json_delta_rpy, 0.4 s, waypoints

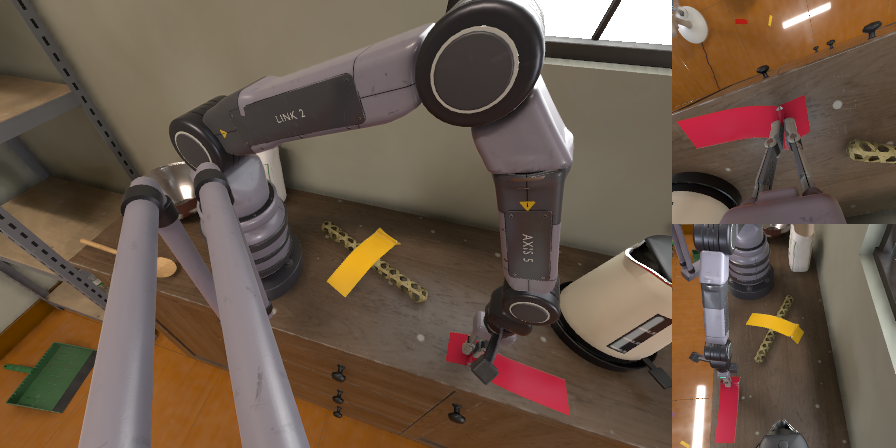R 304 -362 53, 1 0 -100, -71 71 0, 2. Camera 12 -427 566, 27 62 -73, 92 -40 0

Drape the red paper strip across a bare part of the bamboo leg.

{"arm": {"position": {"x": 0.1, "y": 0.0, "z": 18.7}, "rotation": {"roll": 0.1, "pitch": 0.1, "yaw": 0.0}, "grip": 0.05}}
